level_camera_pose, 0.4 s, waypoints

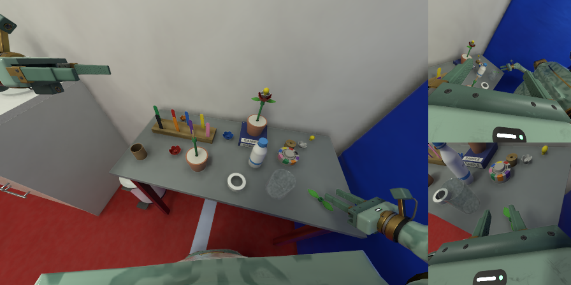R 405 480 174, -26 60 76, 95 1 31, 39. L -270 137 317, 99 7 11, 13 -33 -94, 110. Base. Camera 584, 0 76 65, 100 0 0
R601620293474560576595501531039 L433534329599507511513467406110 B500500500

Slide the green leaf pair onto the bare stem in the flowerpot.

R607632287488561578599501514039
